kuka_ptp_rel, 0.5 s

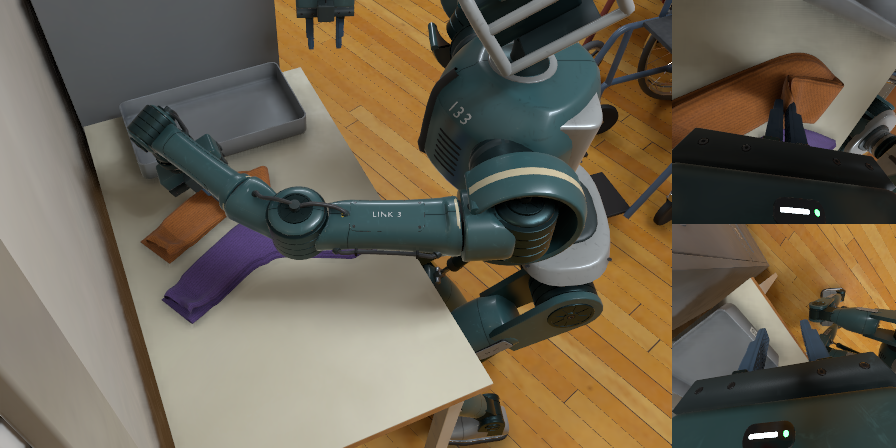R joints 112 81 -94 127 -77 101 -47, 330 -327 918, 1 0 -100, -100 -7 -1, 45. L joints 86 1 -82 43 -77 103 -24, 519 2 833, -38 -15 -91, -85 -33 41, 5. Torso joints 261. Base. Camera 306 810 1784, 0 -61 -79, -100 0 0

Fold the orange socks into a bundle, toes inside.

L: PTP_REL {A1 0.79, A2 -0.35, A3 0.19, A4 -1.08, A5 0.18, A6 0.78, A7 -0.55}
L: GRIP(44.8)
